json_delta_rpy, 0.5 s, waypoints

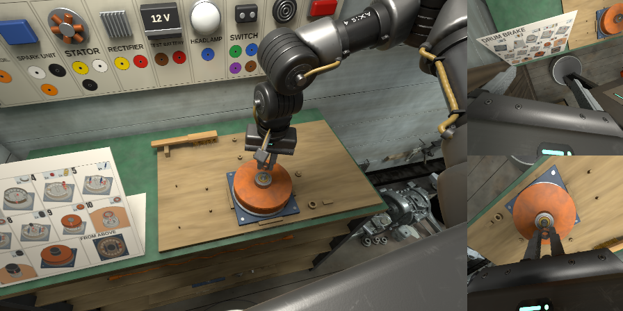R 440 -215 159, 1 0 -100, 43 90 0, 18. L 373 343 496, 16 -15 -97, -55 -84 4, 110. Base. Head -18 50. Camera 123 -24 631, 61 -20 -77, -31 -95 0

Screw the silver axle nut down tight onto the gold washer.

{"right": {"position": {"x": -2.7, "y": -0.1, "z": -22.4}, "rotation": {"roll": 0.2, "pitch": 0.5, "yaw": 0.0}, "grip": 0.00}, "left": {"position": {"x": -0.1, "y": -0.1, "z": 0.0}}}
